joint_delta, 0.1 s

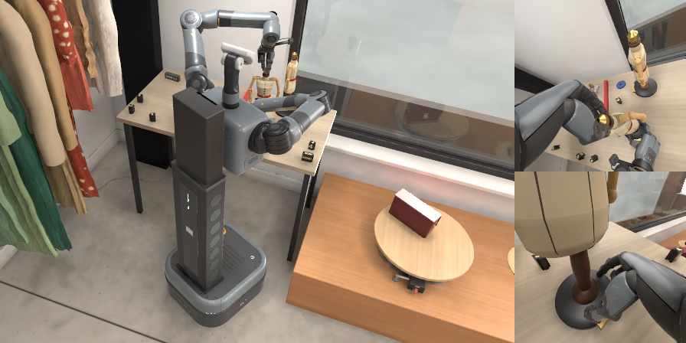R joints 95 17 -101 100 -140 69 -20, 453 156 30, 19 52 -83, 91 -42 -6, 41, tips 19 6 124, 27 84 125, 6 44 74, -13 41 66. L joints 131 79 -106 107 -78 98 -78, 467 185 355, -12 -17 -98, -53 -82 21, 19, tips 17 -26 123, 25 -61 124, 6 -63 125, -14 -43 56. Torso joints 578. Base. Camera -967 -1008 1428, 56 47 -68, 69 -72 8

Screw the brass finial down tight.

R494494496490502494495501t498500500i500501500m500500499r500500499 L469563541536479413248485t499492498i500505498m500506498r500500500 B500500500
